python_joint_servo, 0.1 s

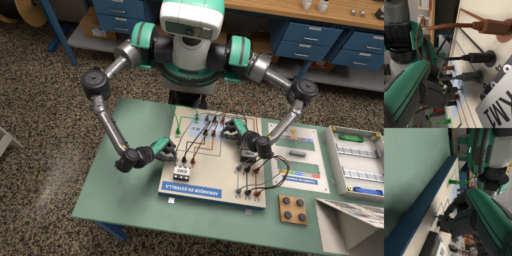R joints 103 25 -94 67 -32 95 24, 499 -1 78, -3 71 -70, -100 -4 1, 1, tips 15 36 124, 16 58 125, 7 45 63, -10 43 56, -22 41 51. L joints 94 69 -84 105 -35 105 26, 354 196 78, -12 -70 -71, 99 -7 -10, 0, tips 16 -37 124, 17 -58 125, 7 -45 63, -10 -43 56, -22 -42 51. Torso joints 184. Base. Camera 881 65 875, -55 -1 -83, -13 99 7
right.servo_j([1.799, 0.442, -1.649, 1.168, -0.551, 1.650, 0.425])
right.gripper.move(0.001)
right.move_thumb(0.015, 0.036, 0.124)
right.move_index(0.016, 0.058, 0.125)
right.move_middle(0.007, 0.045, 0.063)
right.move_ring(-0.010, 0.043, 0.056)
right.move_little(-0.022, 0.041, 0.051)
left.servo_j([1.638, 1.201, -1.471, 1.834, -0.603, 1.827, 0.457])
left.gripper.move(0.000)
left.move_thumb(0.016, -0.037, 0.124)
left.move_index(0.017, -0.058, 0.125)
left.move_middle(0.007, -0.045, 0.063)
left.move_ring(-0.010, -0.043, 0.056)
left.move_little(-0.022, -0.042, 0.051)
torso.move(0.184)
base.move(0.000, 0.000, 0.000)

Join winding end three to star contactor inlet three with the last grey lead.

right.servo_j([1.789, 0.436, -1.653, 1.158, -0.557, 1.647, 0.415])
right.gripper.move(0.000)
right.move_thumb(0.017, 0.048, 0.120)
right.move_index(0.018, 0.045, 0.121)
right.move_middle(0.007, 0.046, 0.063)
right.move_ring(-0.011, 0.043, 0.056)
right.move_little(-0.021, 0.042, 0.052)
left.servo_j([1.627, 1.193, -1.475, 1.823, -0.614, 1.823, 0.444])
left.move_thumb(0.018, -0.049, 0.120)
left.move_index(0.019, -0.044, 0.120)
left.move_middle(0.007, -0.045, 0.064)
left.move_little(-0.022, -0.042, 0.050)
